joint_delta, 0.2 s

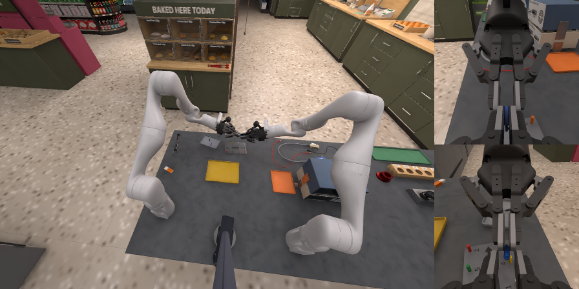R joints -4 57 -12 93 108 -58 -36, 566 -16 117, 0 90 -43, 100 0 0, 17. L joints -2 58 -5 94 102 -68 -31, 566 34 125, 0 -93 -36, -100 0 0, 5. Camera -86 17 820, 61 14 -78, 22 -98 0

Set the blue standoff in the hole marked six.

R500500500500500500500483 L500500500500500500500495
